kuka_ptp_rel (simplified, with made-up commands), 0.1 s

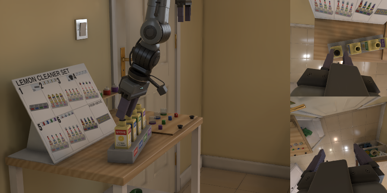R joints -38 111 22 127 -66 3 138, 348 -394 410, 0 0 -100, 0 -100 0, 94. L joints 43 92 -128 91 18 4 83, 178 612 155, 40 -5 -91, -11 -99 0, 32. Torso joints 760. Base. Camera -477 1834 505, 42 -88 -21, -90 -43 -1

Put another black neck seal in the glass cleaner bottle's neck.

L: PTP_REL {A1 0.20, A2 1.91, A3 1.65, A4 4.26, A5 -3.06, A6 -2.21, A7 -2.30}
